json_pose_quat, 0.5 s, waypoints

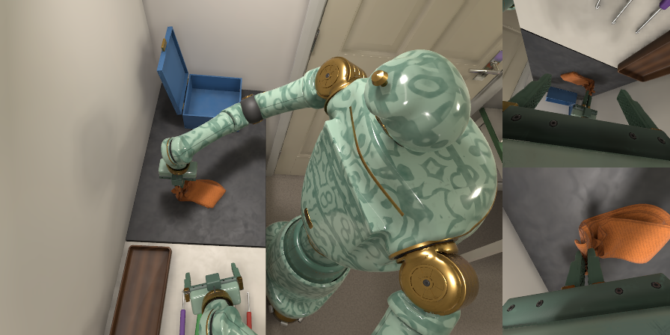R 503 -237 67, 9 -3 -100, -97 22 -10, 7. L 446 87 157, 1 -67 -74, 100 0 1, 110. Base. Camera 449 251 1007, -18 -47 -87, -97 22 8
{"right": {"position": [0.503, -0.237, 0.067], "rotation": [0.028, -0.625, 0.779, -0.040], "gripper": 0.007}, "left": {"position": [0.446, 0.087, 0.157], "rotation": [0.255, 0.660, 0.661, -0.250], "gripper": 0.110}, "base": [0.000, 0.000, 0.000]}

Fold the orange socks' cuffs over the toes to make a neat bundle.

{"right": {"position": [0.414, -0.212, 0.084], "rotation": [0.080, -0.597, 0.791, -0.110], "gripper": 0.006}}
